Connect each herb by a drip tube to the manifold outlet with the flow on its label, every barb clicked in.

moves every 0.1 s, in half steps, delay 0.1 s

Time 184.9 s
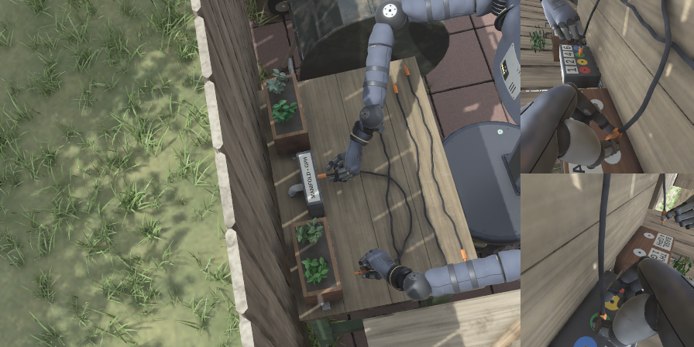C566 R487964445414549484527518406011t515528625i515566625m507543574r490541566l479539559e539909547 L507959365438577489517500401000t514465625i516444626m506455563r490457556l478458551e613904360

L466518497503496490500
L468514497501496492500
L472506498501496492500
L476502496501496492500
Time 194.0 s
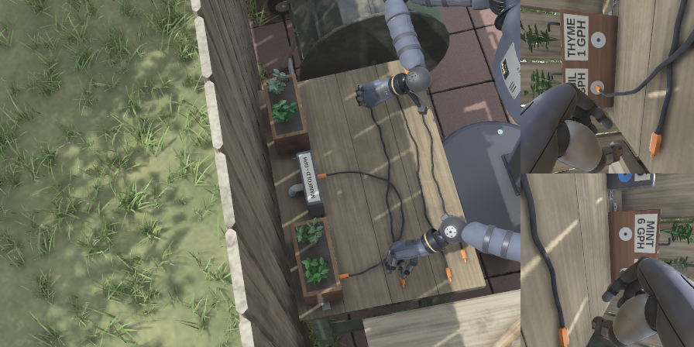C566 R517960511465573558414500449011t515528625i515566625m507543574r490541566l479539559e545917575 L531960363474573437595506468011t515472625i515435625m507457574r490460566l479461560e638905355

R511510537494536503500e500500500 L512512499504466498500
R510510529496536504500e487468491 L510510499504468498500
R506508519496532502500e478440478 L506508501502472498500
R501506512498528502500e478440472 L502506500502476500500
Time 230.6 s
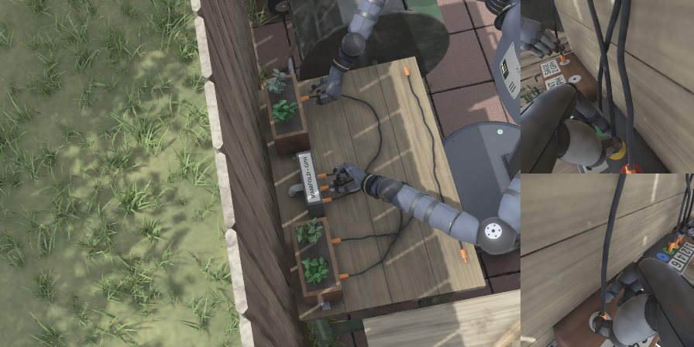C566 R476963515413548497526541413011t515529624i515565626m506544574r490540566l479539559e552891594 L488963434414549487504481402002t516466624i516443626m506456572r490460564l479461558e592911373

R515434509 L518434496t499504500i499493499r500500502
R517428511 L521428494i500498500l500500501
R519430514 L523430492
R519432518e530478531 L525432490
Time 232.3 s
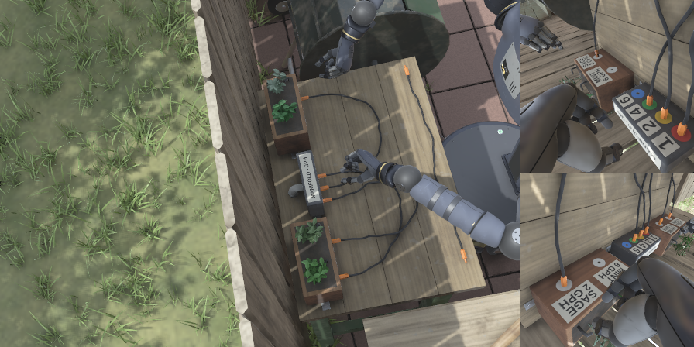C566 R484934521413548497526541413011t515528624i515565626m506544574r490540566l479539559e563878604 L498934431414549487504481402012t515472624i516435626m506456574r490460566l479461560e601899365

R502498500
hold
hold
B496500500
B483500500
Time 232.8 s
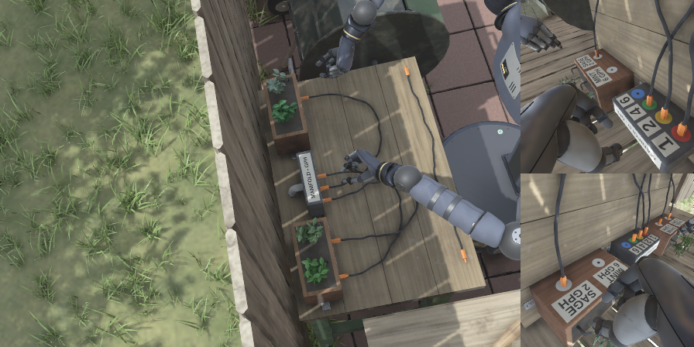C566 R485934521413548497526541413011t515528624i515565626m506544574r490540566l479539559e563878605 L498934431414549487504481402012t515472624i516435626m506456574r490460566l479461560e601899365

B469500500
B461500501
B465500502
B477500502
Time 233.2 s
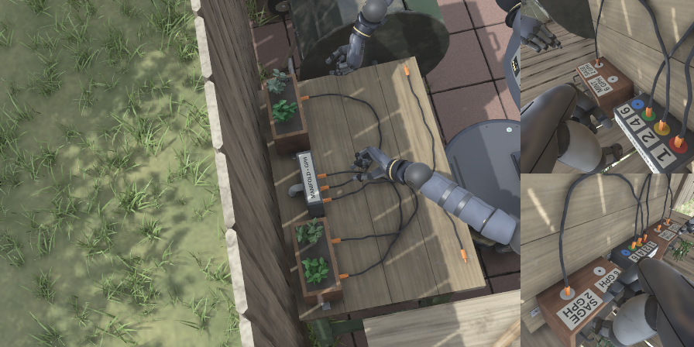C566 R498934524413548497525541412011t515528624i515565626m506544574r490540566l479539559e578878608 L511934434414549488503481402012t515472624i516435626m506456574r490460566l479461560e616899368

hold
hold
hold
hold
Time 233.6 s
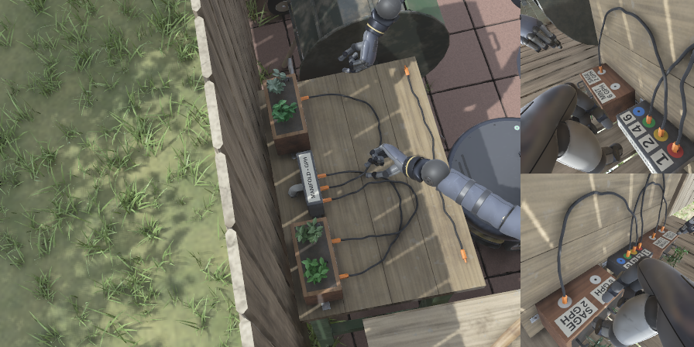C566 R501934523413549497526541413011t515528624i515565626m506544574r490540566l479539559e580878607 L514935433414549487504481402012t515472624i516435626m506456574r490460566l479461560e618899369

hold
hold
hold
hold
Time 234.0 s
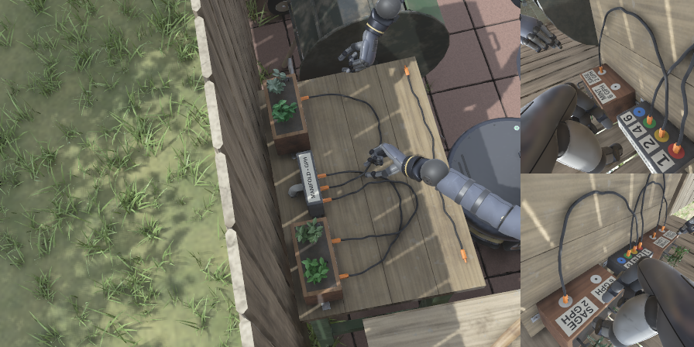C566 R502933524412548497526541413011t515528624i515565626m506544574r490540566l479539559e580878608 L515934434414549487504481402012t515472624i516435626m506456574r490460566l479461560e618899369

hold
hold
R518504503502506500500 L521504486500492498500
R534514505504514502500 L541512469502484496500
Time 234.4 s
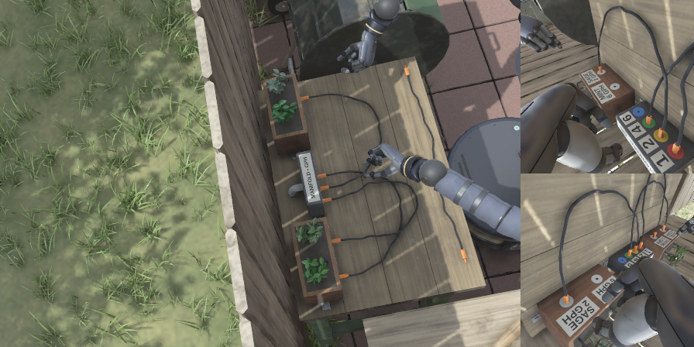C566 R502934524413548497526541413011t515528624i515565626m506544574r490540566l479539559e580878608 L515934434414549487504481402012t515472624i516435626m506456574r490460566l479461560e618899369

R551520508504524502500 L562518453504476496500
R563522509504530502500 L577520442504470494500
R567522510504534502500 L581522438505466492500
R565524511504536500500 L579522438507464491500
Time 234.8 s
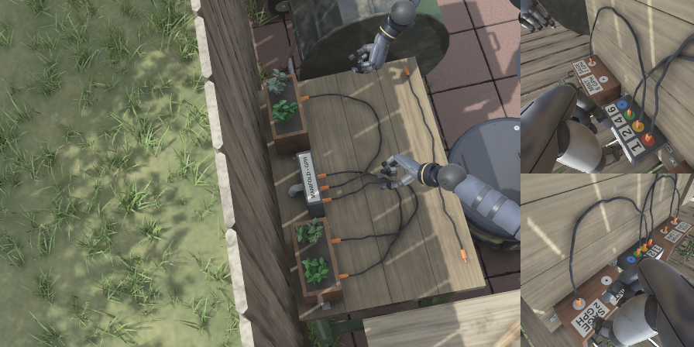C566 R512938526413547513511544411011t515528624i515565626m506544574r490540566l479539559e582882610 L527938424419552474520483404012t515472624i516435626m506456574r490460566l479461560e631901363

R561526511502536498500 L575524440507464493500
R559526509500536498500 L571524444507464493500
R555524509500538498500e470506471 L569522447509462493500
R551522508498538498500e467504463 L564522449509462493500
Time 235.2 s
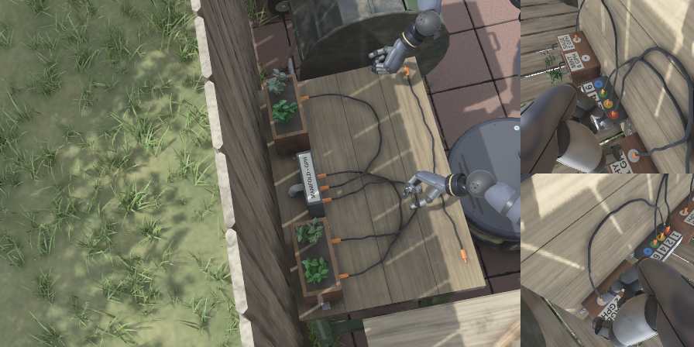C566 R526943530420547536487545412011t515528624i515565626m506544574r490540566l479539559e578886608 L545943410432558456545486412012t515472624i516435626m506456574r490460566l479461560e648902359

R550524508496538498500e467510461 L560522451510464495500
R546524508494538498500 L556522454510464495500
R540520507492538499500 L551522460510464497500
R538520507490536499500 L545520462508466499500
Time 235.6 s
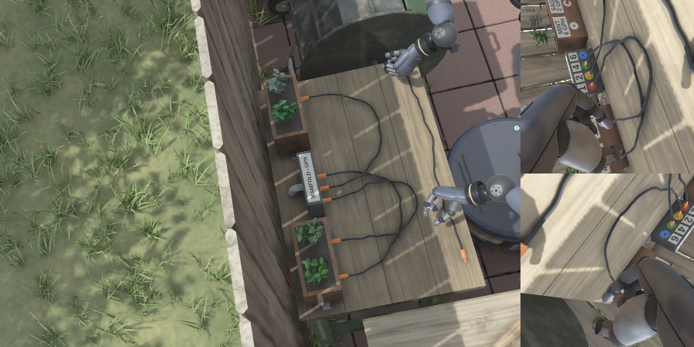C566 R539949533436550558460542419011t515528624i515565626m506544574r490540566l479539559e570889599 L561949397451565443570490429012t515472624i516435626m506456574r490460566l479461560e663899358

R534520507488536499500 L541518465508466499500
R530518506486536501500 L539518469510466499500
R526516504484534503500 L535518471508468501500
R524516506484534505500e488520481 L530516474508468503500
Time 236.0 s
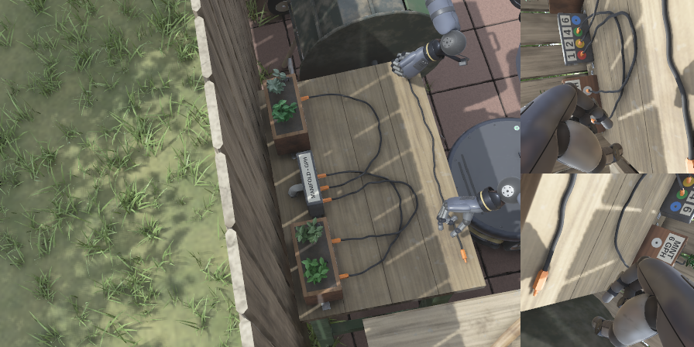C566 R546953534451556567441536427011t515528624i515565626m506544574r490540566l479539559e567894595 L569953390465569437584494446012t515472624i516435626m506456574r490460566l479461560e667898359

R522516506483534507500 L526514478508468503500
R520516506483532507500 L524516480508468503500
R516514503483532509500 L521516484506470502500
R514514503483532509500 L517514485504470502500
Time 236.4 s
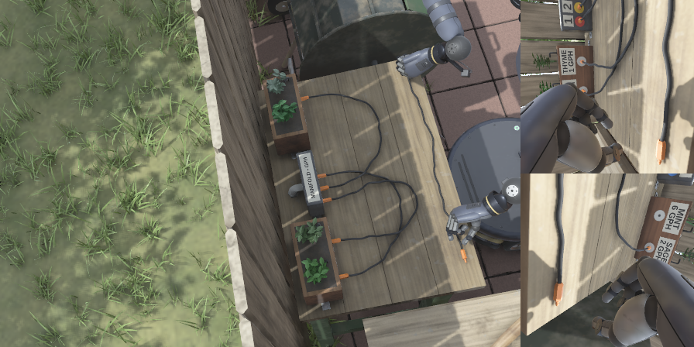C566 R551957536466563570423524441011t515528624i515565626m506544574r490540566l479539559e565899591 L576957385479573435595499468012t515472624i516435626m506456574r490460566l479461560e669898359

R512512503483532511500e489504483 L513514487504470504500
R510512505483530513500e488486475 L511514489506470504500
R506512502483530513500e488484473 L509514491504470504500
R506512502485530513500e486486475 L507512493502470504500
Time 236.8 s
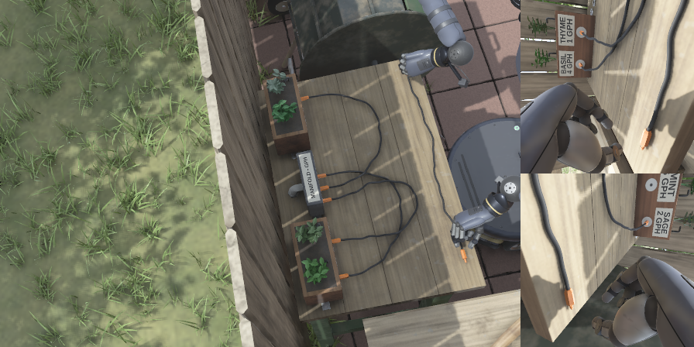C566 R555960536478571567408508461011t515528624i515565626m506544574r490540566l479539559e563900586 L580960382493575434600503493012t515472624i516435626m506456574r490460566l479461560e664901358

R504510502487528513500e487484469 L504510494502472504500
R502508502489524513500e486478471 L502510496502478502500
R500506500491516509500e490478475 L500508498502484502500
R500504500494512505500 L500506500502488502500
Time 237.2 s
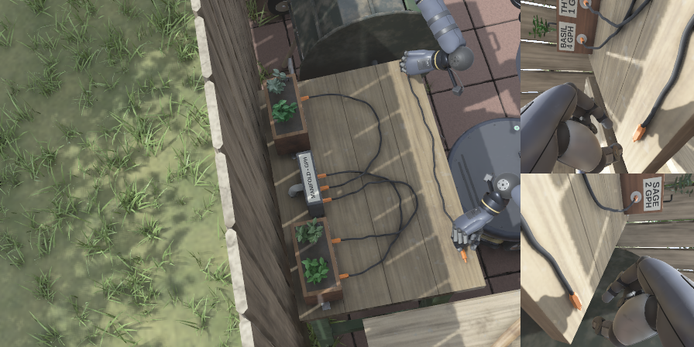C566 R555962537483575564402497478011t515528624i515565626m506544574r490540566l479539559e561897581 L581962380503576435599506511012t515472624i516435626m506456574r490460566l479461560e659903358

Re497492492 Le492504499
hold
R500500500
R502500500500500500500
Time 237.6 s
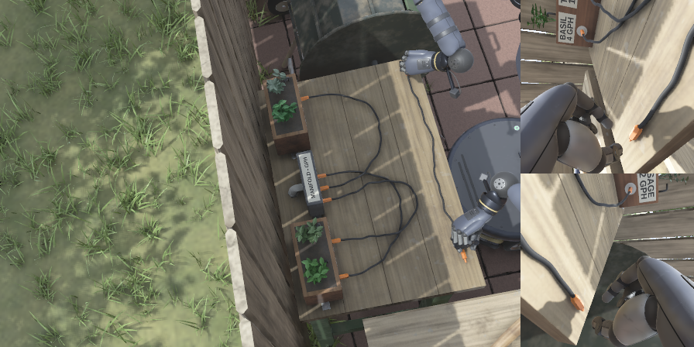C566 R555963537485576563402494484011t515528624i515565626m506544574r490540566l479539559e560895579 L581963381505577436598506516012t515472624i516435626m506456574r490460566l479461560e656904359

hold
R500502500 L500502500
R496516498500498500500 L498514498
R492530495500496500500 L498528496500498498500
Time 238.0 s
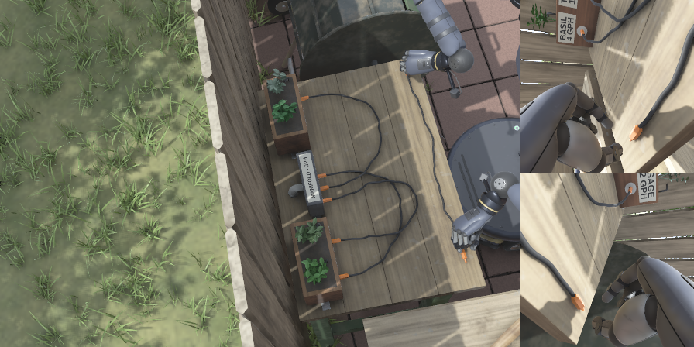C566 R556963537485576563402494484011t515528624i515565626m506544574r490540566l479539559e560895579 L581963380505577436599506516012t515472624i516435626m506456574r490460566l479461560e656904359

R494540496 L498538496
R498542496 L498542498
R500534498e497518490 L500532500
R500520500e497504494 L502520500
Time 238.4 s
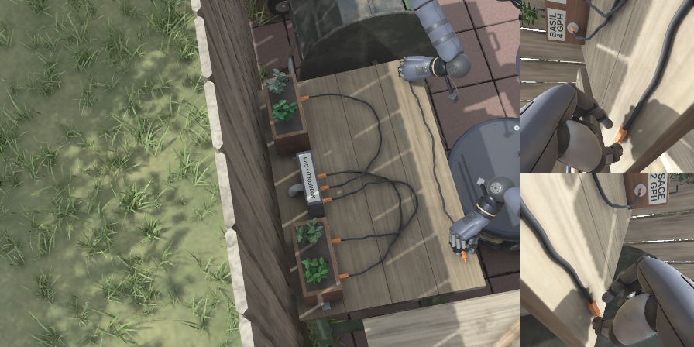C566 R554972536484576563402494482011t515528624i515565626m506544574r490540566l479539559e559901576 L581972380507577436598505517012t515472624i516435626m506456574r490460566l479461560e654908359

Re500504500 L500510502
Rt503499501
Rt504499501 Lt503501501
Rt505498501 Lt504501501
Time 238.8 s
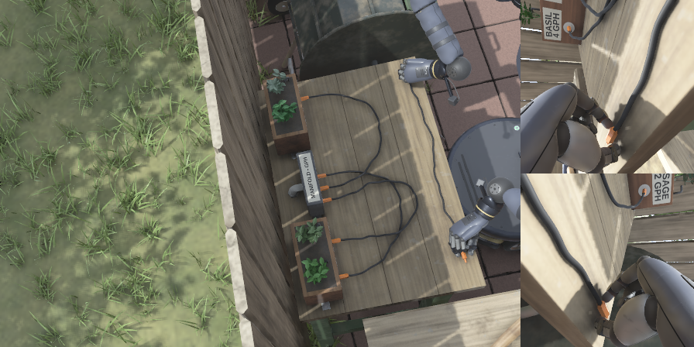C566 R555973535484576562402494482010t512529624i515565626m506544574r490540566l479539559e559901576 L581973380507576436598506517011t512471624i515435625m506456574r490460566l479461560e653908359

Rt504504501i501495500 L500506498500502500500t504496500i500504500
Rt504505500i501494500 Lt503494500i500505500
Rt503506500i501494500 Li500506500
Rt503507500i501493500 Lt503494500i501506500
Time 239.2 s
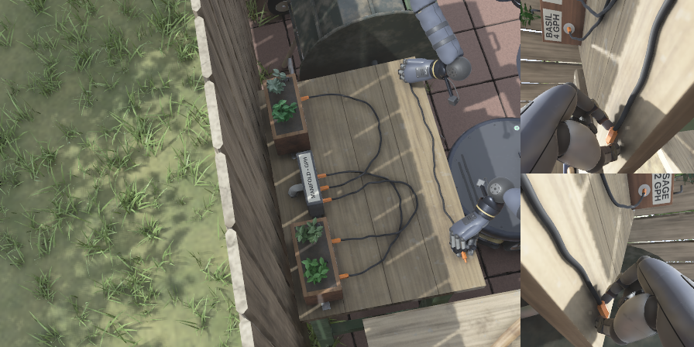C566 R555973535484576563402494482006t512532625i515562626m506544574r490540566l479539559e559901576 L581973380506576436599506516006t512468624i515438626m506456574r490460566l479461560e654908359

Ri501492500 Lt503494500i501507500
Rt503506500i501491499 Lt503495500i501508499
Rt503504499i501494498 Lt502495500i501509499
Rt503508497i502489496m500500499 Lt502496499i501508498
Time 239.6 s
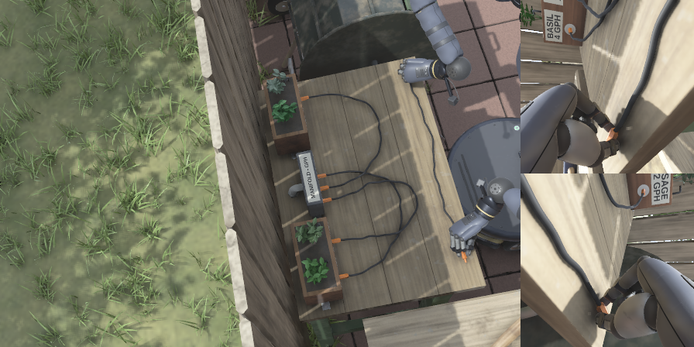C566 R554973535483576562402493482001t512535625i515559627m506544574r490540566l479539559e559901576 L581973380505576435599507516001t513465625i515441627m506456574r490460566l479461560e654908359

Rt504513495i503484494m500500497r500500497l501500498 Lt503491497i502513496m500500498r500500498l500500498
Rt503516495i503480493 Lt504486495i503517493m500500497r500500497l501500497
Rt503515495m500500497r500500497l501500497 Lt505484494m500500497r500500497
Rm500500497r500500497l501500497 Lm500500497r500500497l501499497
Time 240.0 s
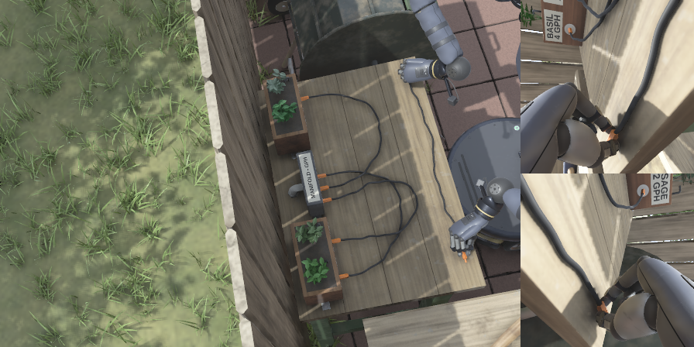C566 R554973535483576562402493482000t513537624i516558627m506544571r490540563l479539557e559901576 L581973380505576435598507516000t513464624i516443627m506456572r490460564l479461557e654908359

Rt503514495m500500497 Lt503485495m500500497r500500497
Rm500500497r500500497l500500498 Lm500500497r500500497l500500498
Rm500500497r500501497l500500498 Lm500500497r500500497l500500498
Rt503517494i504478491m500500497l500500498 L502506498t503483494i503520492m500500497l500500498
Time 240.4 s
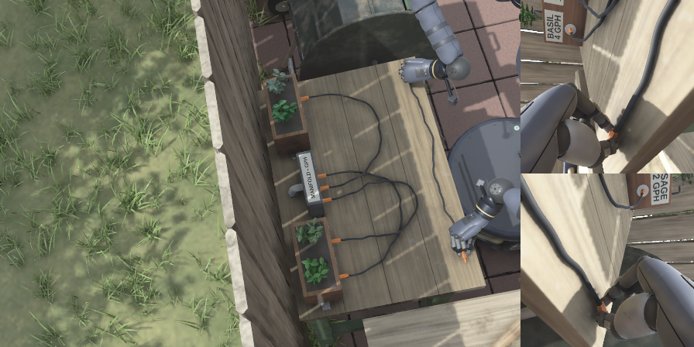C566 R554973535483576562402493482000t513537624i515558627m506544568r490540560l479539555e559901576 L581973380505576435599507516000t513463624i516443626m506456568r490460561l479460555e654908359

R500502502497500492500t504526489i506469485m500500497r500501498l500501498 L502502498t505474489i506528486m500500497r500499498l500499498
R500498502493498485500t504527488i506468484m500500497r500501498 L500498500502500496500t505473488i506529485m500500497r500499498l500499498
R498494500490492481500t505527488m500501498l500501499 L498490504504504496500t505472488i506530485m500500497
R494486498488488479500t507527488m500501498r500501499l500501499 L493484507504510496500t505475489i505526488m500499498r500499498l500499499
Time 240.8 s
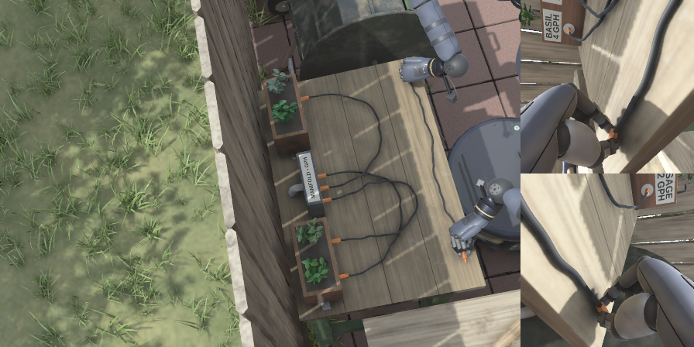C566 R554972535487579560402499481000t511538624i516557626m507544564r490541557l479540552e560899579 L581973380506577436599505515000t513464624i516444626m507456565r490459558l478459552e654908359

R490480495486484477500t508524490i505472487r499501499 L489480513504516496500t504483494i503517493m500499498l500499499
R487478493486478475500t507517494i502481492l500501499 L485480517504520494500t504486496i502514495r499499499
R481480488486476475500t507513496i502484494r500501499l500501499e530466553 L476482522502522494500r499499499
R475482486488476475500t507515495i503483494r500501499e525466538 L472484528502524496500r499498499
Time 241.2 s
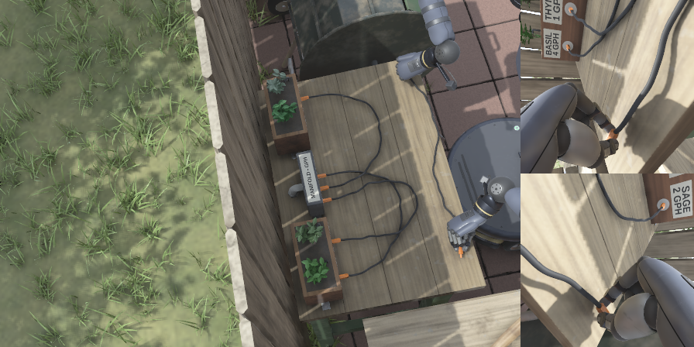C566 R552969534495586550407514467000t511537624i516556626m507545563r490542556l478541551e565893590 L578969383501579438600501503000t513464624i516444626m507455563r490458556l478458551e656905359

R471482482490476473500t506514495i503484494e520474528 L467484533504524496500t504486495
R468484479492476473500t505518494i503482493 L461484537504524496500
R464486475492476475500t504515495i503485494 L454486542502526494500
R458484470494474477500 L448486548502526494500e453502504
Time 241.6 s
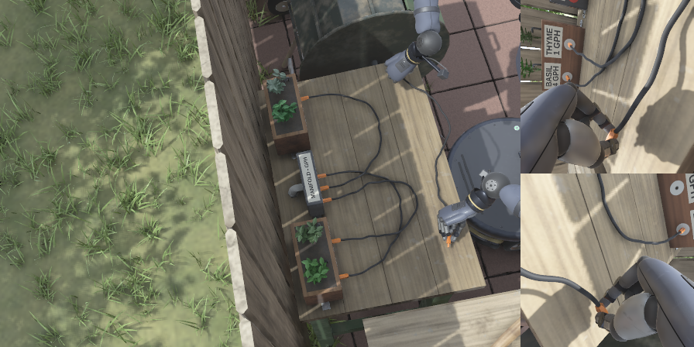C566 R545965528505590544421530447000t513536625i516556626m507545563r490543556l478542551e569886596 L568965392491580441598497482000t513464624i516443626m507455563r490457556l478458551e650906359

R455486466496472478500t504517494i503484494 L441486553502528496500
R449486464498470480500t504520493i502481492 L435486559502530496500
R445488459497470482500t505522492i503478491 L430488565502530496500t504484495i503516494
R445490457499470486500t505525490i505475489 L428490568500530496500
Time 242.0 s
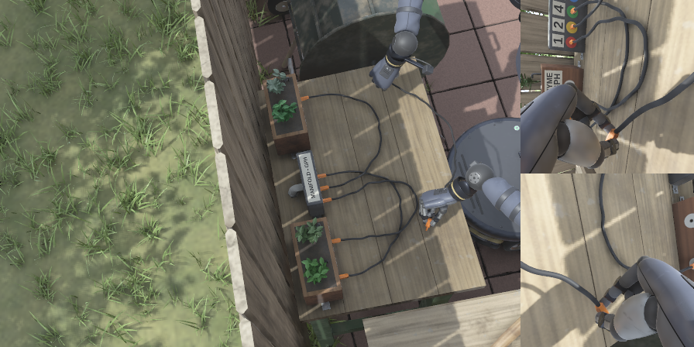C566 R535962521509590543437539433000t513536624i516556626m507545563r490543556l478542551e567885592 L555962403483581445593495463000t513464624i516444626m507455563r489457556l478458551e640907361

R443490457501470490500t506527488i506473487e474498446 L426490570500530498500t504481494i503519493
R443492457500470494500t506530487i506470486 L424490570500528500500t505479492i503521491
R443492457500470500500 L424492568500528500500t505476490i504524489e427498534
R445494457500472504500 L424494568500530500500t506474488i505526487
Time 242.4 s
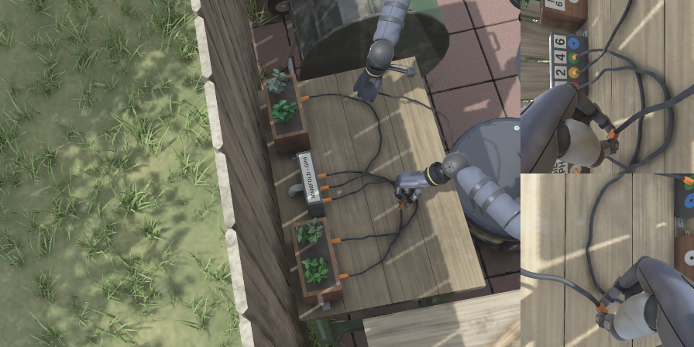C566 R522960512506589545457543421000t513537624i516556626m507545562r490543556l478542551e561885581 L538960419472582449582493444000t513464624i517444626m507455562r489457556l478458551e624909367

R445494459499472508500t507529487i506471485 L424494568500530502500t506471487i504529485
R445494459497470512500 L426496568500530502500
R447494460495470516500 L426496566500530502500t508472488i505528486
R449496462492470519500e494506475 L429496562500530504500
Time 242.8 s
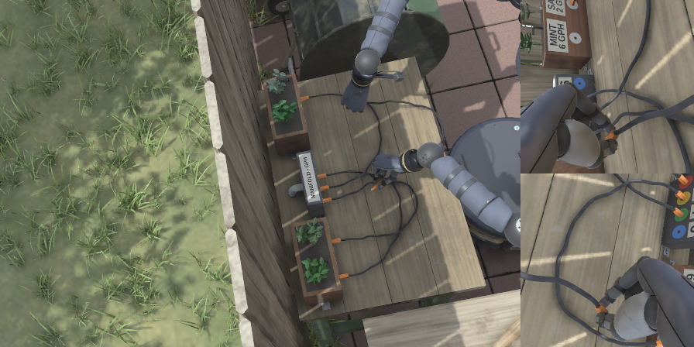C566 R508959501487589543475539411000t513536624i516556626m507545562r490543556l478542551e557889569 L519959436460581457565492424000t511463624i516444626m507455562r489457556l478458551e605909379

R453498466490472521500 L433496557502528504500
R456498470488474523500 L440498549502528506500
R462500475486474523500 L446500542502528506500
R466500479484476523500 L453500536502526504500t509471487
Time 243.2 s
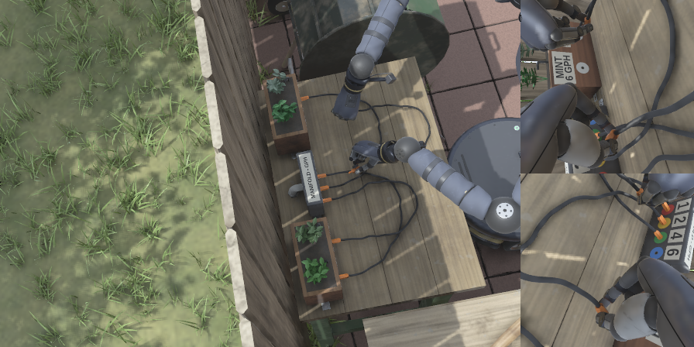C566 R497958494464589530489528405000t513536624i516556626m507545563r490543556l478542551e557892567 L504959448449580468548495412000t512464624i517444626m507455562r489457556l478458551e596908388

R469500483482476523500 L459500531502524504500
R473500486482476523500t506526489i505474488 L466500525502524506500
R479502490480478520500t506523491i504478490 L470500518502524506500
R483502493478478518500t505515495i502485494 L475502512504522504500
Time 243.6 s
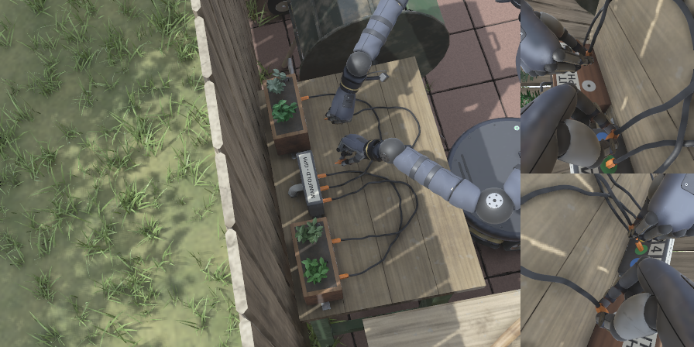C566 R490958489447584510503514401000t513536624i516556626m507545562r490543556l478542551e558898572 L496959454442578479531497405000t512463624i517444626m507455562r489457556l478458551e592908393

R486504497481480516500i502486495 L481502508504520504500
R488502499483484515500 L486502505502516504500t508475489i504524488e495504508
R494502500487488511500 L492500501502512504500t508483494i502516494
R496502500491492507500 L496498498502508502500t508486495i502513495
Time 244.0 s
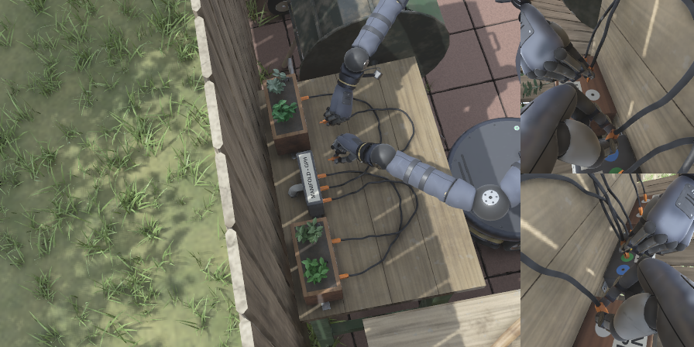C566 R487959488438578494513503401000t514536624i516557626m507545562r490543556l478542551e559903576 L492959456438577487520499402000t512463624i517444626m507455562r489457556l478458551e591909395

R498500500496496504500 L498500498500504500500i502513495
Lt504485495
Li502514495
L502500500
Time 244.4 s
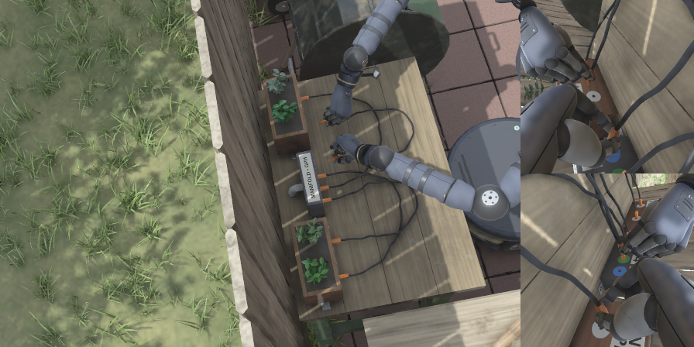C566 R487959488436576490516500401000t514536624i516557626m507545562r490543556l478542551e560906577 L492959456437577489517500401000t516464624i516443626m507455562r489457556l478458551e591910395

hold
Lt502486496
hold
hold
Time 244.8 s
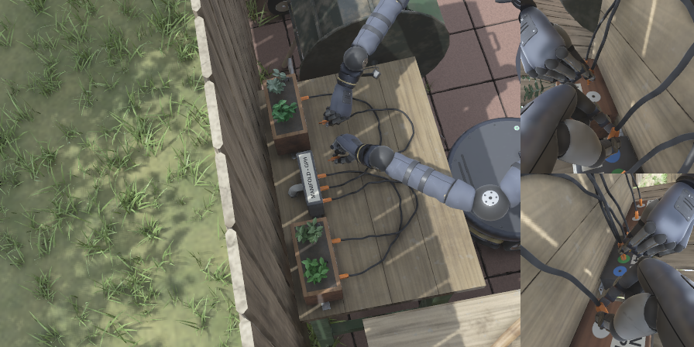C566 R487959488436576490516500401000t514536624i516557626m507545562r490543556l478542551e560906577 L492959456437577489517500401000t516464624i517443626m507455562r489457556l478458551e591910395

hold
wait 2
R490510499500500498500 L490508499500502498500
R478518496500500494500 L478516498500504496500
R472520496500500494500 L470518498500504496500t501486495
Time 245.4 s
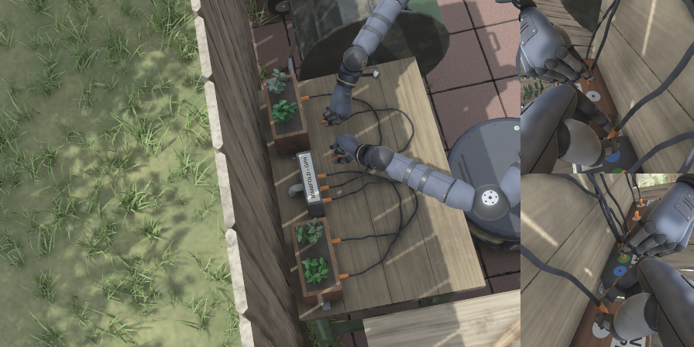C566 R486960488437577490516500401000t514536624i516557626m507545562r490543556l478542551e559908575 L491960455438577490516500401000t516464625i517443626m507455562r489457556l478458551e589912398

R470516496500500494500 L470514496500504496500
R474508496500502496500e492504469 L474508496500504496500
R478504496500502496500 L478502496500504498500
R482500497 L484500497
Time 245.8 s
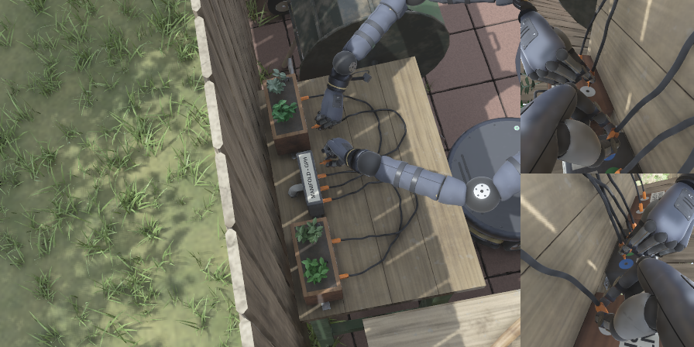C566 R479963487441580490516500401000t514536624i516557626m507545562r490543556l478542551e558910568 L484963455440579492513500401000t514463624i517443626m507455562r489457556l478458551e586915405

R486502497 L488500499
R488500499 L488500499
R490500501 L488500497
R490500499 L490500497
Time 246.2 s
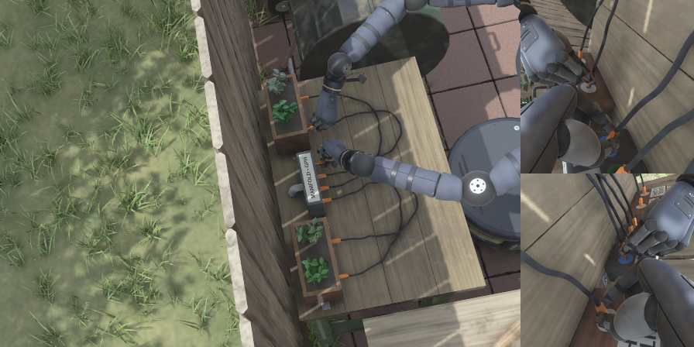C566 R476964487441580491515500401000t514536624i516557626m507545562r490543556l478542551e558911565 L481963454440579492512500401000t514464624i517443626m507455562r489457556l478458551e585915408

R486500499t503516495i503482494 L488500497t502485495i502517494
R482502499t502519493i503480492 L484504495t502482493i502519492
R480504500t501522492i503477490 L482504495t502479492i503522491
R480502500t501525490i504475488 L480502494t502477490i505524489
